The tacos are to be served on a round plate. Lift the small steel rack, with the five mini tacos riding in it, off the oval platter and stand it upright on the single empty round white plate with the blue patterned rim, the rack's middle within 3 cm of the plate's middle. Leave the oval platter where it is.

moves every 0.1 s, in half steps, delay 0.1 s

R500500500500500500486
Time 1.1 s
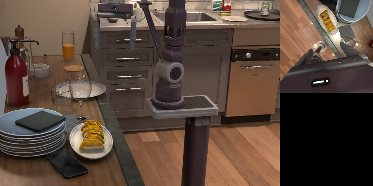C520 R486600639499599486402502518110e541545677

R499504496
R496512493
R493526481498498501500
R488542470496496499500
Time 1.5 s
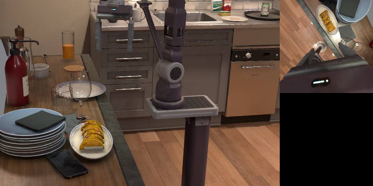C520 R485603637499599486402502517096e540545677

R482558457494494500500
R476574444490492501500
R472586435488490501500
R469590434484488500500
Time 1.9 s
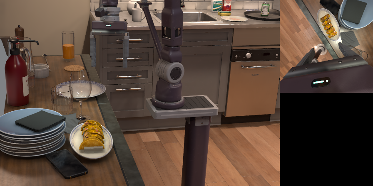C520 R481618626501598480401503512096e533545672

R471592431480484501500
R470592429478482502500
R471586433476482503500
R471580440476482503500
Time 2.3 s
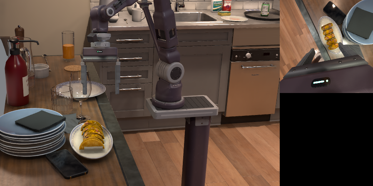C520 R475637612505594467400504498096e519548664

R474568449476484504500
R478554458479486506500
R484538471483490505500
R491524482488494503500
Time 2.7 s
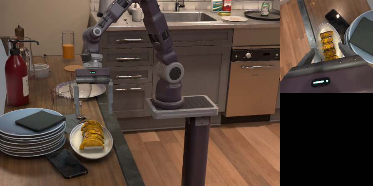C520 R471649603507589454401501487096e507552660

R495512491
hold
hold
R499502498
R500512494
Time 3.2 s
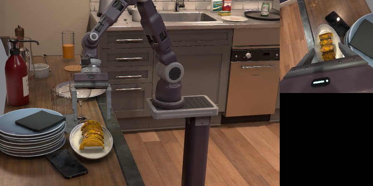C520 R470651602506588452401500487096e506553660

R501522487500498500500
R502532483
R502540479
R503540481498500501500
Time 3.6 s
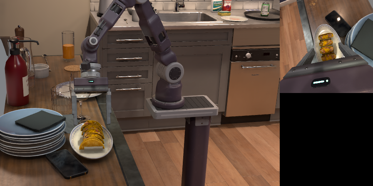C520 R471656599507588452401500486096e501556656

R503536482
R501524487
R501516489
R500508494
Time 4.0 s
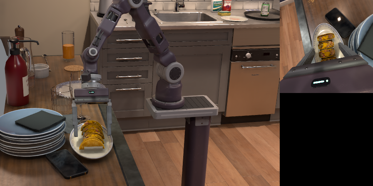C520 R471663595507587452401500486096e498558654

hold
hold
R500500500500500500460
R500500500500500500460
R500500500500500500460
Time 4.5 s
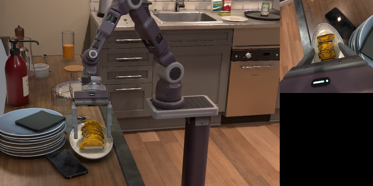C520 R471663595507587452401500485095e497559653

R500500500500500500460
R500500500500500500460
R501500502500500500490
R500500500500500500490
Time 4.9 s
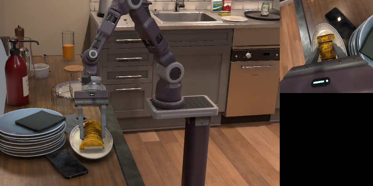C520 R471663595507587452401500486058e497559653

R500500500500500500490
hold
R498494501
R498484501
R500472500
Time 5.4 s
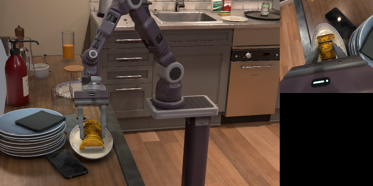C520 R471663595507587452401500486058e498558654

R500466500
R500462500
R500462500
R500470500
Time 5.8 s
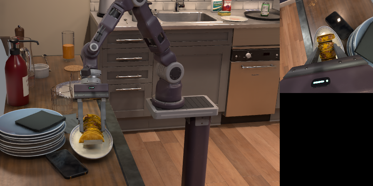C520 R471656595507587452401500486058e503555655

R500480500
R500490500
hold
hold
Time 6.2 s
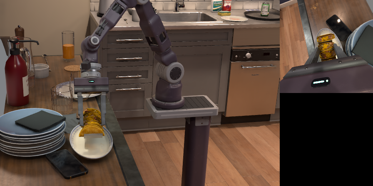C520 R471652595507587452401500485058e504554656

R505492503
R512484507
R525468514
R533454522500502500500
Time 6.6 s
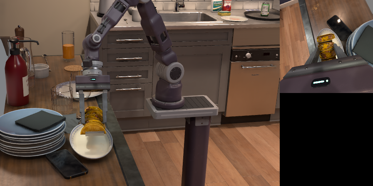C520 R474649596507587451401500486058e508552658

R538438533500508500500
R539426543502514499500
R534418557502518499500
R526416565499522498500
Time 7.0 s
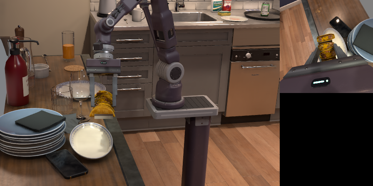C520 R481634605502587451400499495058e526546668

R511424572499526498500
R503428578502528499500
R492434583502528499500
R483440588502530499500
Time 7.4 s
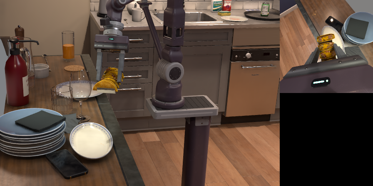C520 R482619621492587451401500515058e542545677

R475450592502532499500
R472458593500532500500
R466466596500532500500
R461474598502530499500
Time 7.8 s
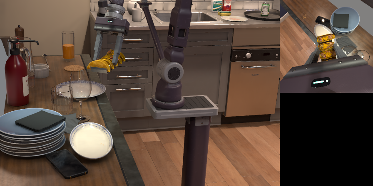C520 R477609641482587454407500537058e550546680

R457484599502530499500
R455492601502532499500
R455500601502532499500
R452508604502530499500
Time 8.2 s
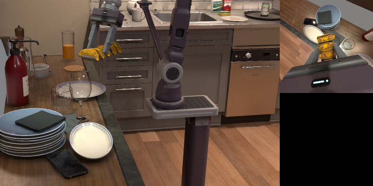C520 R468607661473587459417501556058e547545679

R451518603502528499500
R453526602504528501500
R453536600504526501500
R454544598502524499500
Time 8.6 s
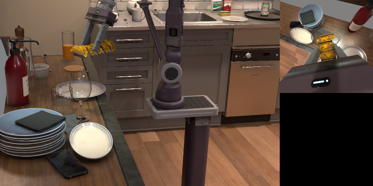C520 R459611679466587464428500569058e539545679

R456554595502522499500
R459562592502520499500
R463568585502518499500
R464574580502518499500
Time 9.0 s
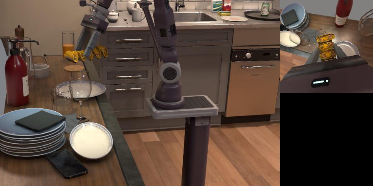C520 R449625699461587469439501580058e518547681

R467580576504514499500
R472584570504510499500
R476586563502506499500
R479582553
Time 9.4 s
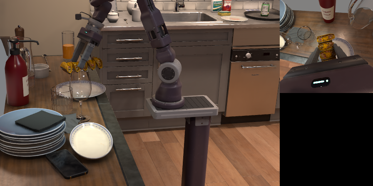C520 R443642713459587473445501584058e502554688

R484568542
R488556532
R493538521
R497524511
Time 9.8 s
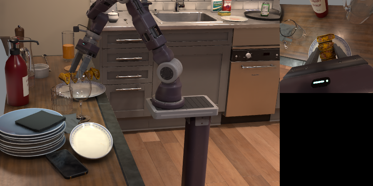C520 R440653720459587473446501584058e494559694

R498510507
hold
hold
hold
R503508497
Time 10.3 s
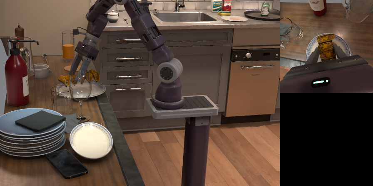C520 R440655721459587474446500584058e492561696

R505516496
R505522496
R507524494500502500500
R505524495
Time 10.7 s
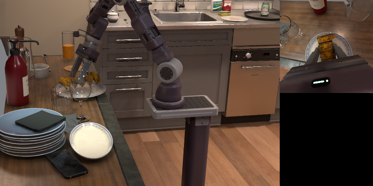C520 R440659720459587474446500584058e491562697

R504520499
R502514499
R500510500
hold
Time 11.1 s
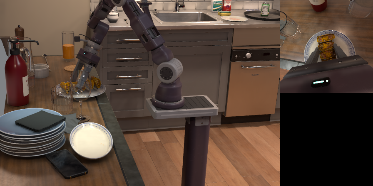C520 R441663719459587474447500584058e490563698

hold
R500502500500500500540
R500502500500500500540
R500502500500500500540
R500502500502500499540
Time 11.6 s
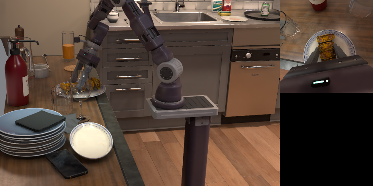C520 R441663719459587474446500584077e490563698

R500500500500500500533
hold
hold
hold
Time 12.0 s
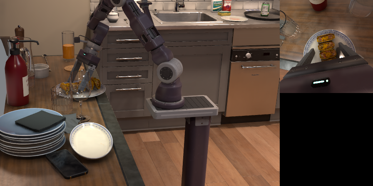C520 R441663719459587474446500584098e490563698

hold
hold
hold
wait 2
R503492503
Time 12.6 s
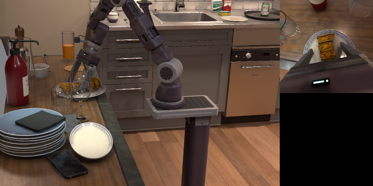C520 R441663719459587474446500584110e490563698

R508484506
R515468508
R520452511
R523436515
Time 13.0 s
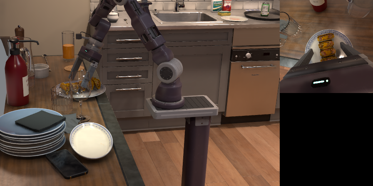C520 R444657721459587474447500585110e494560697

R523430515
R520436511
R515448508
R510466506
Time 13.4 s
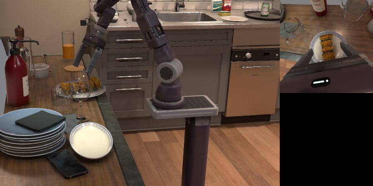C520 R448644724459587474447500585110e501555694

R505478505
hold
hold
R500500500
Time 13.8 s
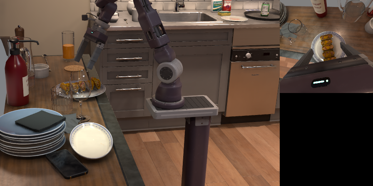C520 R449641725459587474446500584110e502555694

hold
hold
hold
hold
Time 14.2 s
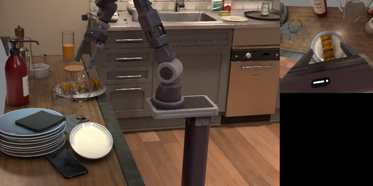C520 R449641725459587474446500584110e502555694

hold
hold
hold
hold
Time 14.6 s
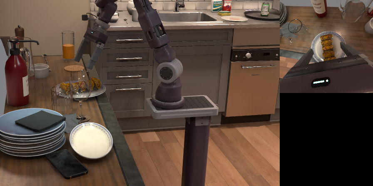C520 R449641725459587474446500584110e502555694

done
